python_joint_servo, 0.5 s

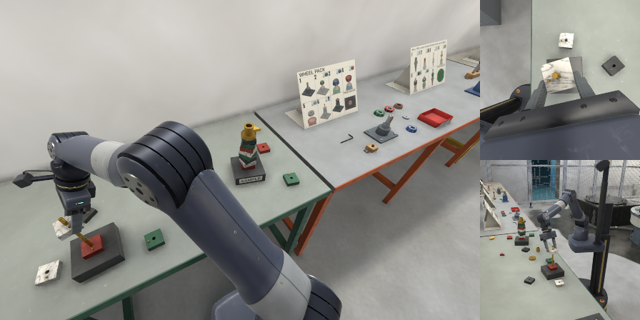R joints -46 47 56 27 71 -81, 406 495 194, -22 39 -89, 87 49 0, 54. Torso joints 537. Base. Camera 19 134 705, 69 -18 -70, -25 -97 0
arm.servo_j([-0.800, 0.825, 0.979, 0.474, 1.236, -1.417])
arm.gripper.move(0.054)
torso.move(0.537)
base.move(0.000, 0.000, 0.000)

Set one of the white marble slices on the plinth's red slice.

arm.servo_j([-0.802, 0.929, 1.076, 0.510, 1.053, -1.519])
arm.gripper.move(0.044)
